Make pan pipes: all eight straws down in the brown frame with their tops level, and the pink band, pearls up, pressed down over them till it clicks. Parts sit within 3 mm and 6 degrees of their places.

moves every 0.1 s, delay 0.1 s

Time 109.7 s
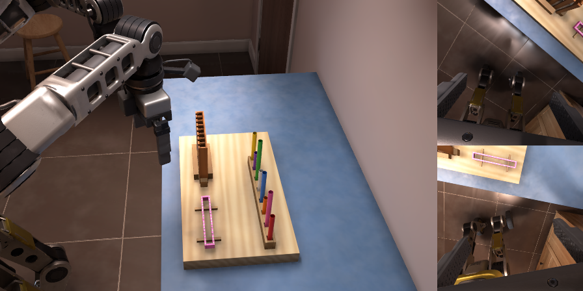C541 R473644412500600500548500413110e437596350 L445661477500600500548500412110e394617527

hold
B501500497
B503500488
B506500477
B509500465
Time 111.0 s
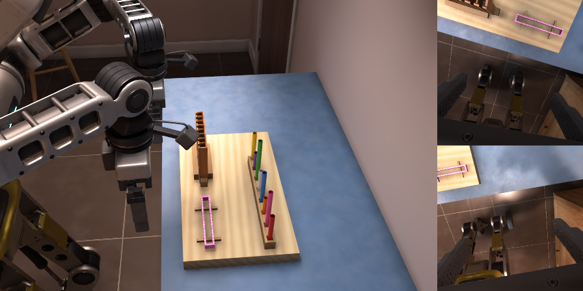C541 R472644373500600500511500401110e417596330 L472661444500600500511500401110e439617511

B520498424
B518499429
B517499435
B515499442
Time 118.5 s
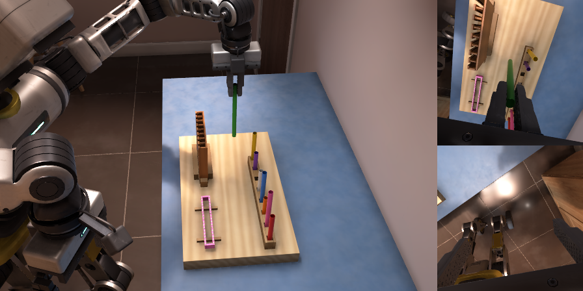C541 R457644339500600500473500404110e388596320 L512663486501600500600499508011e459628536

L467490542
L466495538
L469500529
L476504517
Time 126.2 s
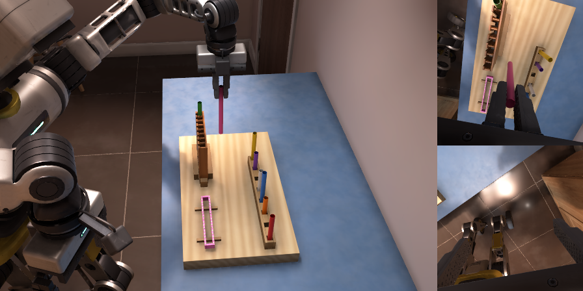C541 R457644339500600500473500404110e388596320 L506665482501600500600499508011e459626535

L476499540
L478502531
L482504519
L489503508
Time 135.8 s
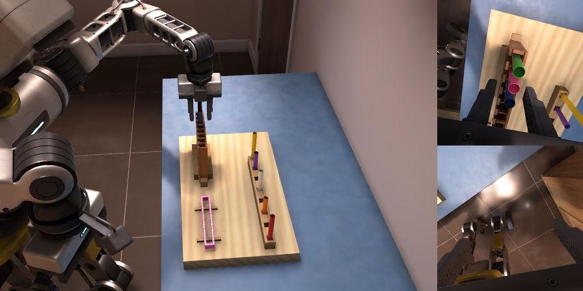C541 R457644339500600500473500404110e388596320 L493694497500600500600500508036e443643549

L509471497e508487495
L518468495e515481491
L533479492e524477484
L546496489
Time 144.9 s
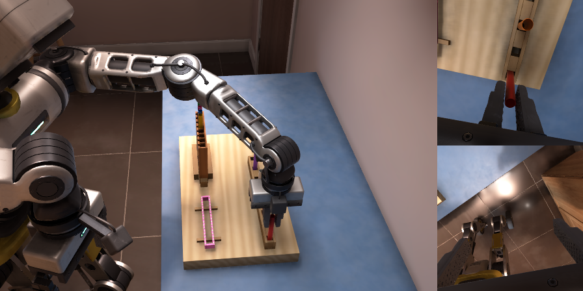C541 R457644339500600500473500404110e388596320 L536712417500600500600500508011e486643468

hold
L500496500
L500486500
L500473500
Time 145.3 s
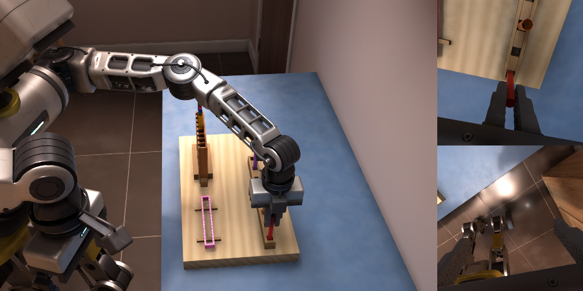C541 R457644339500600500473500404110e388596320 L536710417500600500600500508011e486643468

L499459500
L494452504
L484455515
L475463527e495468545
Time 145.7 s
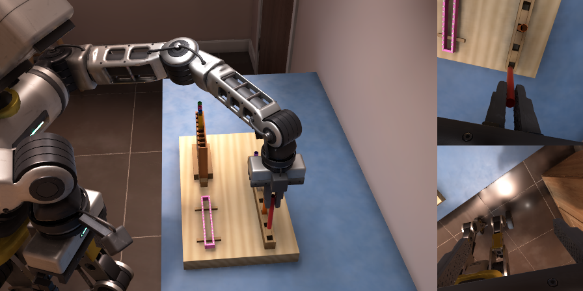C541 R457644338500600500473500404110e388596320 L534693419500600500600500508011e485635471

L472471537
L472478543
L474483547
L475486549
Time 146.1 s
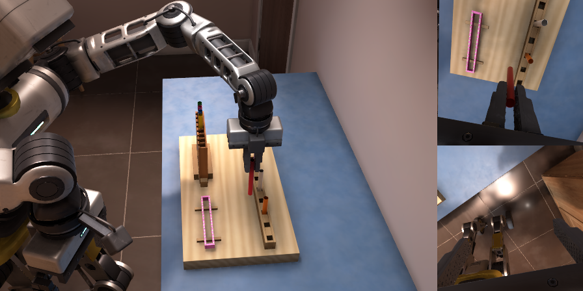C541 R457644339500600500473500404110e388596320 L522681435500600500600500508011e482623492

L476488550
L476489551
L477491551
L477493551e470505546
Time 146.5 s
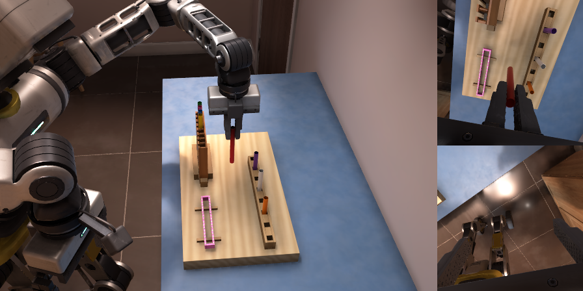C541 R457644339500600500473500404110e388596320 L512675456500600500600500508011e474622515

L476494551
L475496550
L474499546
L475501538
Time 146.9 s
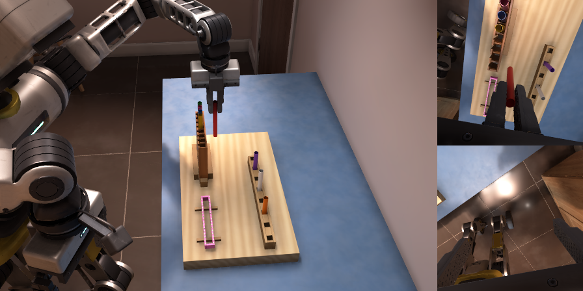C541 R457644339500600500473500404110e388596320 L502673478500600500600500508011e461626534

L479503524
L485504512
L492503504
L498501501500500500500
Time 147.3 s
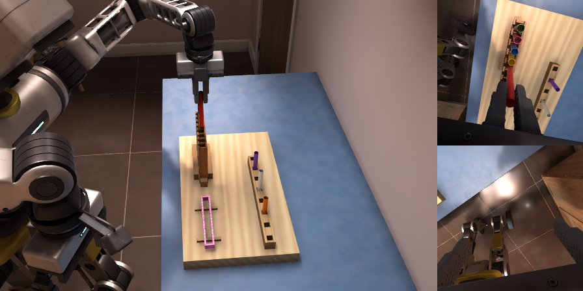C541 R457644339500600500473500404110e388596320 L494674487500600500600500508011e451633543

hold
hold
L501506500
L501513500
L500524501
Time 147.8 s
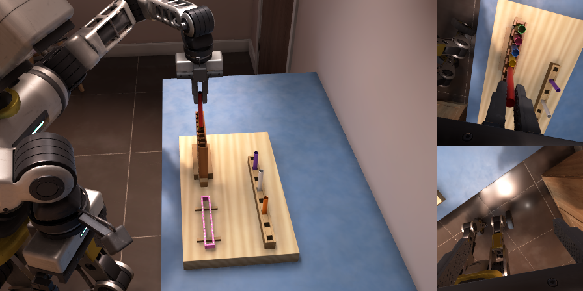C541 R457644339500600500473500404110e388596320 L494675487500600500600500508011e451634544

L500532501
L500535500
L500534500e499504501
L500527500e499502501
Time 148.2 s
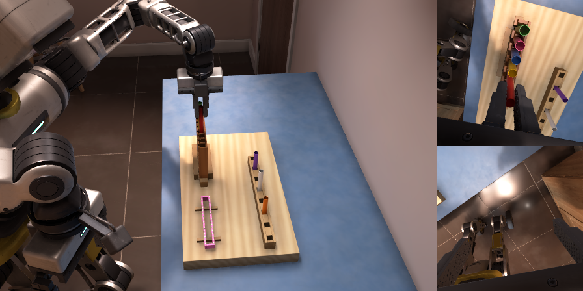C541 R457644339500600500473500404110e388596320 L494687487500600500600500508011e450637545

L500518499
L500509500
hold
hold
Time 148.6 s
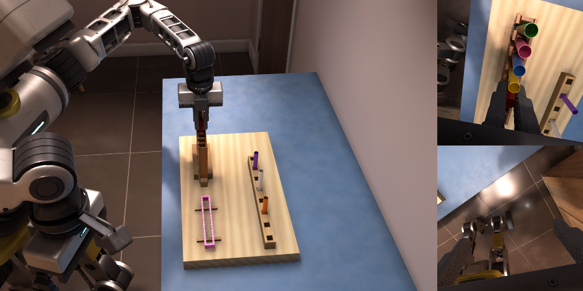C541 R457644339500600500473500404110e388596320 L494696487500600500600500508011e450638545

hold
L500500500500500500525
hold
hold
hold
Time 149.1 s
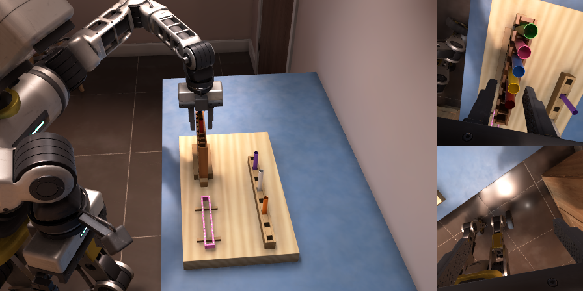C541 R457644339500600500473500404110e388596320 L494696487500600500600500508036e450638545

L500495500
L500485500
L504474497
L511467491
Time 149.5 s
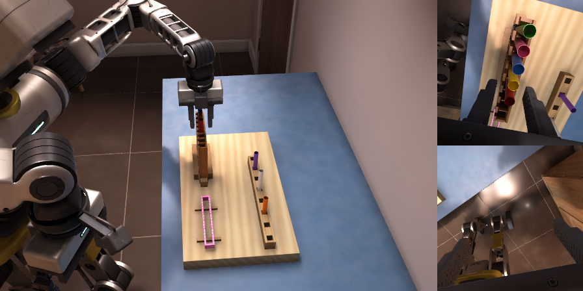C541 R457644339500600500473500404110e388596320 L494693487500600500600500508036e450638545

L523473482
L535488473
L542502468
L544510467e535488462
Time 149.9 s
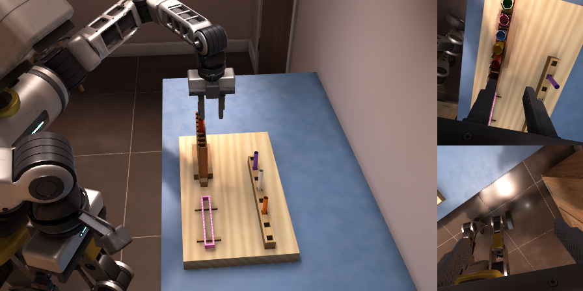C541 R457644339500600500473500404110e388596320 L503683480500600500600500508036e459631537

L543516468e532491460
L541521469e531501459
L538528472e528509461
L534536475e524514463
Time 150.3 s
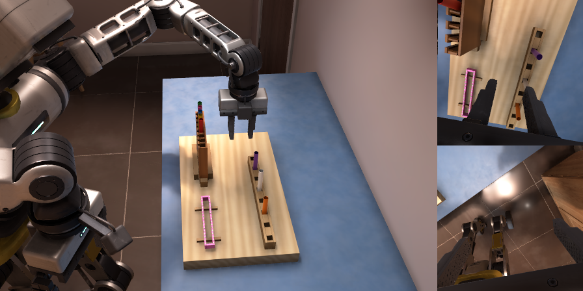C541 R457644339500600500473500404110e388596320 L523690464499600500600501508036e476629515

L526542482
L515546490
L506542497
L502531500
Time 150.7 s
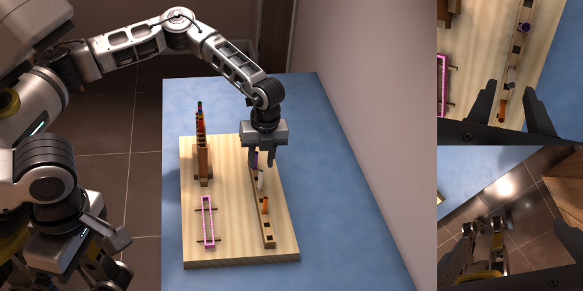C541 R457644339500600500473500404110e388596320 L532706457499600500600501508036e482635506

L500518500
hold
hold
hold
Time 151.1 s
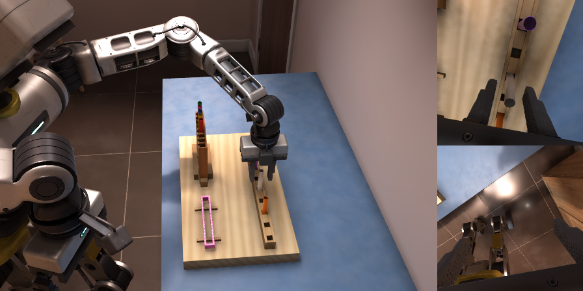C541 R457644339500600500473500404110e388596320 L533715457500600500600500508036e483639505

L500500500500500500475
hold
hold
hold
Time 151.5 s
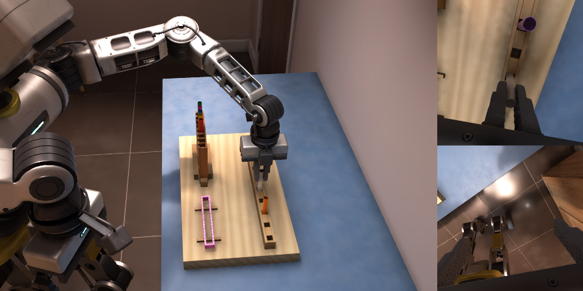C541 R457644339500600500473500404110e388596320 L533715457500600500600500508011e483639505

L500496500
L500488500
L500475500
L500462500
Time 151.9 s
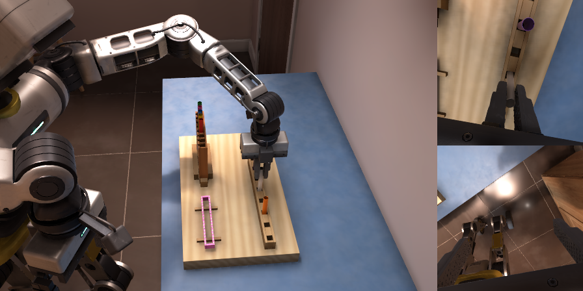C541 R457644339500600500473500404110e388596320 L532711457500600500600500508011e482638506

L495455501
L485455504
L476459510e485478521
L470465517
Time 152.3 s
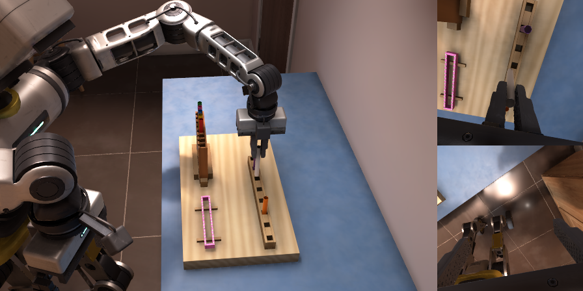C541 R457644339500600500473500404110e388596320 L528692458500600500600500508011e479631509

L466472522
L465476526
L465480530
L464484532
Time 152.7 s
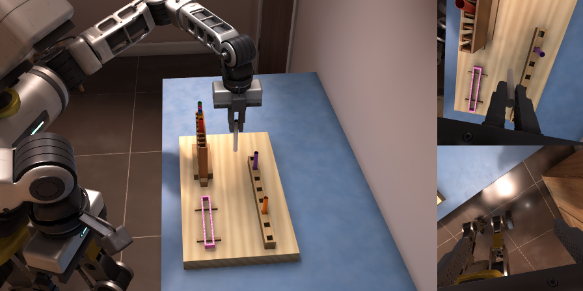C541 R457644339500600500473500404110e388596320 L514680469501600500600499508011e470625523

L464489530
L464494526
L469499519e477510521
L478503510e485505512
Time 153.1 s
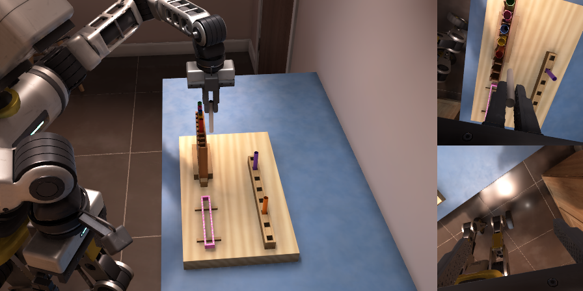C541 R457644339500600500473500404110e388596320 L499676481501600500600499508011e458629538

L487504503
L495503500
hold
hold
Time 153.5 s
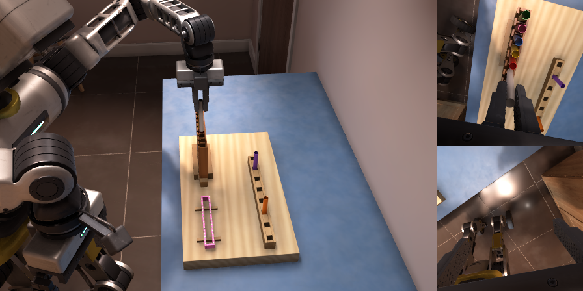C541 R457644339500600500473500404110e388596320 L494677482500600500600500508011e453631541

L500500500
L500502500
L500507500
L500515501
L500524501
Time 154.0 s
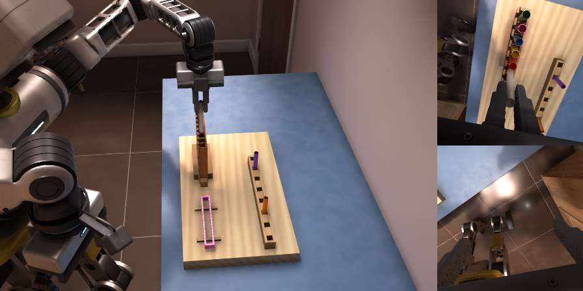C541 R457644339500600500473500404110e388596320 L494678482500600500600500508011e453631541

L500530500
L500532500
L500528500
L500519500
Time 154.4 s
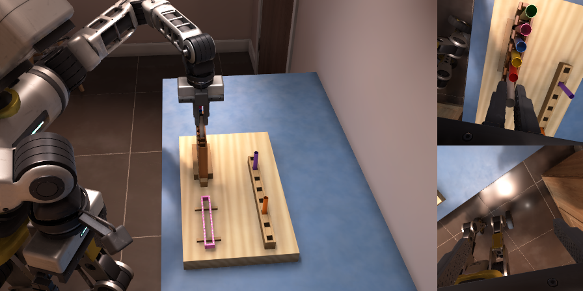C541 R457644339500600500473500404110e388596320 L494690482500600500600500508011e453635542

L500510500
L500504500
L500501500
hold
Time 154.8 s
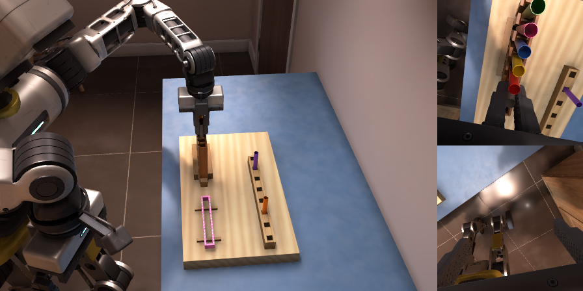C541 R457644339500600500473500404110e388596320 L494696482500600500600500508011e454636542

hold
L500500500500500500525
hold
hold
hold
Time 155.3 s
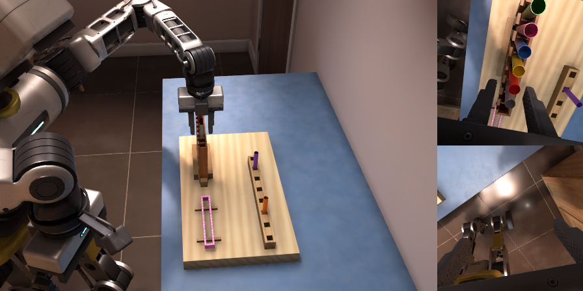C541 R457644339500600500473500404110e388596320 L494696482500600500600500508036e454636542

L500497500
L500489500
L502479500
L507468499
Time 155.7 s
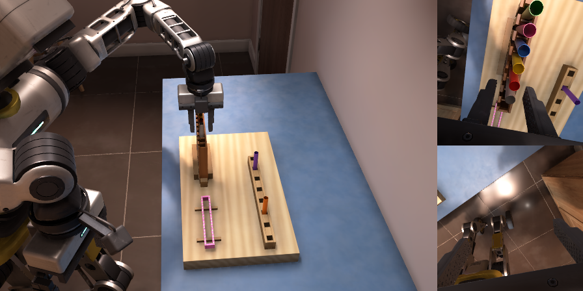C541 R457644339500600500473500404110e388596320 L494693482500600500600500508036e453636542

L517469497e508484491
L533484495e517482483
L545501494
L548513494
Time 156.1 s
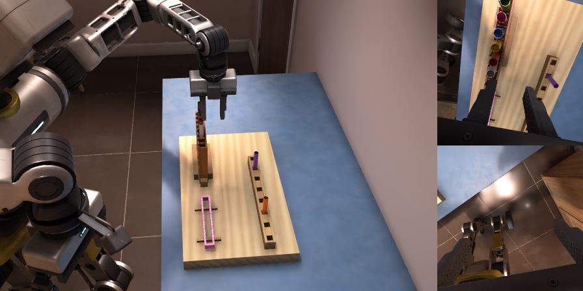C541 R457644339500600500473500404110e388596320 L507684480500600500600500508036e460629535

L546520494
L543527495
L537534496
L529541497
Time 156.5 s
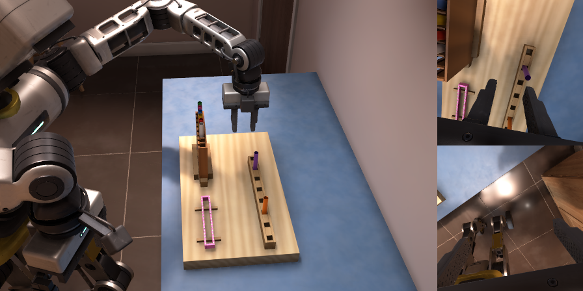C541 R457644339500600500473500404110e388596320 L523692478499600500600501508036e469630527

L521545498
L511545499
L504540500e506513494
L501529500e504509496
